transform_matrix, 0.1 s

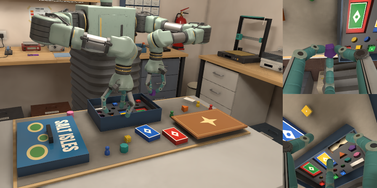R 499 -180 99, -1 -8 -100, -96 -27 3, 78, tips 0 -47 147, 41 23 147, -41 24 146. L 388 69 107, 0 -1 -100, 34 -94 1, 23, tips 0 19 146, 17 -10 146, -17 -10 146. Base. Camera 1250 -615 501, -76 54 -36, 56 82 6
right matrix: 0.269 -0.963 -0.012 0.499 -0.960 -0.267 -0.079 -0.180 0.072 0.033 -0.997 0.099; gripper: 0.078; thumb: 0.000 -0.047 0.147; index: 0.041 0.023 0.147; middle: -0.041 0.024 0.146
left matrix: 0.942 0.335 0.000 0.388 0.335 -0.942 -0.011 0.069 -0.004 0.010 -1.000 0.107; gripper: 0.023; thumb: 0.000 0.019 0.146; index: 0.017 -0.010 0.146; middle: -0.017 -0.010 0.146
base: 0.000 0.000 0.000

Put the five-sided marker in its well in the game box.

right matrix: 0.071 -0.997 -0.004 0.553 -0.997 -0.071 -0.030 -0.229 0.030 0.006 -1.000 0.099; index: 0.041 0.024 0.147; middle: -0.041 0.023 0.146
left matrix: 0.878 0.479 -0.019 0.393 0.478 -0.877 -0.049 -0.006 -0.040 0.034 -0.999 0.107; gripper: 0.008; thumb: 0.000 0.015 0.144; index: 0.012 -0.007 0.144; middle: -0.013 -0.008 0.144
